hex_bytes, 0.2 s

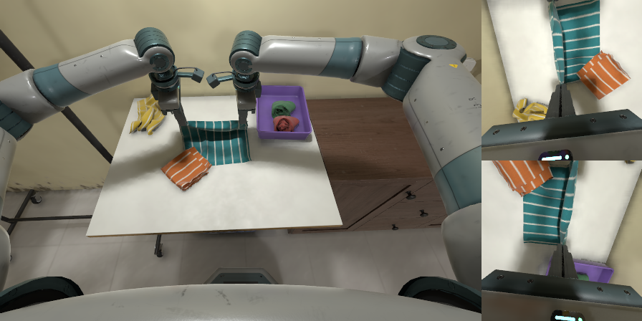R 7 517 512, -3 98 19, -10 -19 98, 2. L -192 507 494, -2 99 15, 14 16 -98, 2. Base. Head 0 56. Camera 1445, 0 83 56, 100 0 0

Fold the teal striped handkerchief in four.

7DE72D81B78880E801F627FF8F57FE87D7F77EBF6B800800800800800
